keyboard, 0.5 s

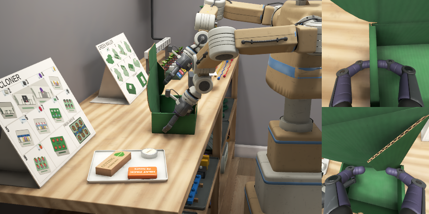R 10 462 1805, -66 73 -17, 3 26 97, 45, tips 0 -31 130, 0 31 131. L 9 595 1638, -60 80 8, 12 -1 99, 4, tips 0 9 129, 0 -11 130. Base. Camera 1409, 0 29 96, 100 0 0

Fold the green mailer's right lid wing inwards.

R> a40 f7 s13 i1 q1 x2 L> x4
